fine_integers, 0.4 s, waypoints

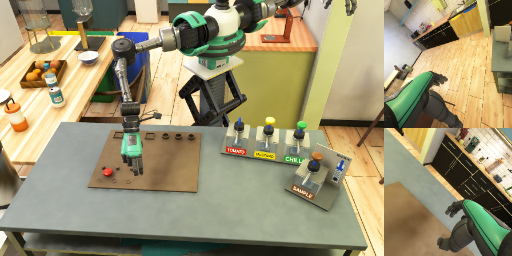R 296 -696 100, -2 0 -100, 83 -56 -1, 60, tips 15 9 124, 24 84 126, 6 85 125, -10 40 66, -21 39 59. L 381 399 464, 0 0 -100, -100 0 0, 96, tips 15 12 123, 21 -106 124, 4 -106 125, -13 -107 122, -28 -104 102. Base. Camera 1083 -1080 985, -59 49 -64, 65 76 -1
29606,-69613,10040,-27674,-14723,210,6014,1476,930,12411,2361,8431,12554,635,8456,12496,-1009,4014,6604,-2110,3902,5922,38083,39921,46374,22205,-22195,-10,9600,1508,1198,12309,2107,-10568,12423,399,-10623,12529,-1252,-10687,12156,-2813,-10440,10220,0,0,0

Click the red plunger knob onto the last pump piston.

18057,-78240,5672,-27695,-14725,245,6038,1485,878,12379,2288,8471,12565,639,8474,12499,-1017,4021,6527,-2072,3906,5940,38085,39937,46359,22208,-22197,-14,9600,1508,1198,12309,2107,-10568,12423,399,-10623,12529,-1252,-10687,12155,-2812,-10440,10220,-9,-5,1
